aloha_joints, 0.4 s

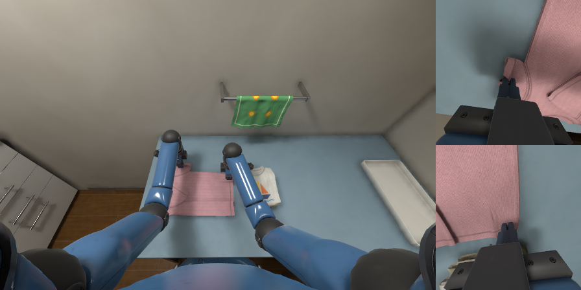R joints -20 17 85 0 -102 -70, 517 -58 18, 1 0 -100, 100 0 1, 2. L joints -2 23 78 0 -100 -88, 581 198 28, 2 0 -100, -100 0 -2, 3. Torso joints 681. Base. Head 0 52. Camera 107 0 800, 62 0 -78, 0 -100 0
[-0.035, 0.408, 1.357, 0.001, -1.743, -1.536, 0.03, -0.348, 0.302, 1.484, -0.004, -1.775, -1.225, 0.02, 0.681, 0.000, 0.000, 0.000, 0.001, 0.901]

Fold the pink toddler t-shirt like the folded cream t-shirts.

[-0.038, 0.336, 1.554, -0.001, -1.806, -1.535, 0.00, -0.362, 0.253, 1.583, -0.027, -1.761, -1.223, 0.04, 0.681, 0.000, 0.000, 0.000, 0.001, 0.904]
